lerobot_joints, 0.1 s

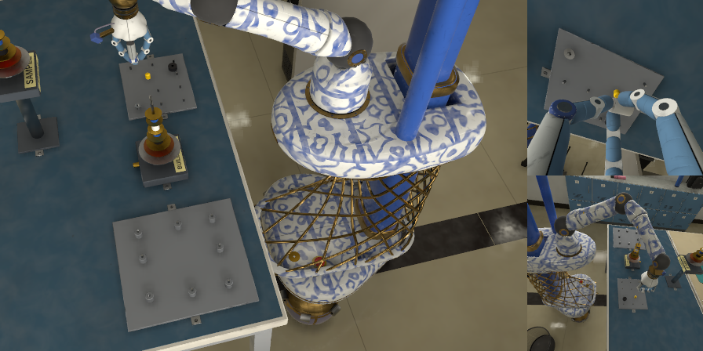R joints -7 57 -59 85 52 67 34, 529 -253 902, 1 0 -100, -9 -100 0, 12, tips 0 -11 144, 14 5 146, -14 5 145. Torso joints 531. Base. Camera 519 946 2028, -16 -55 -82, -97 24 3
{"j1.pos": -6.6, "j2.pos": 57.1, "j3.pos": -58.9, "j4.pos": 85.3, "j5.pos": 51.6, "j6.pos": 66.9, "j7.pos": 33.6, "grip.pos": 8, "thumb_x.pos": 0.0, "thumb_y.pos": -11.3, "thumb_z.pos": 143.9, "index_x.pos": 14.1, "index_y.pos": 4.7, "index_z.pos": 145.6, "middle_x.pos": -14.2, "middle_y.pos": 5.4, "middle_z.pos": 145.4, "t1.pos": 531.0, "forward.pos": 0.0, "left.pos": 0.0, "turn_left.pos": 0.0}

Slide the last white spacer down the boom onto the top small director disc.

{"j1.pos": -8.8, "j2.pos": 57.5, "j3.pos": -60.4, "j4.pos": 85.8, "j5.pos": 52.6, "j6.pos": 67.6, "j7.pos": 43.5, "grip.pos": 0, "thumb_x.pos": 0.0, "thumb_y.pos": -10.9, "thumb_z.pos": 143.7, "index_x.pos": 5.9, "index_y.pos": 2.9, "index_z.pos": 141.9, "middle_x.pos": -7.1, "middle_y.pos": 4.3, "middle_z.pos": 142.4, "t1.pos": 531.0, "forward.pos": -0.1, "left.pos": 0.0, "turn_left.pos": 0.0}
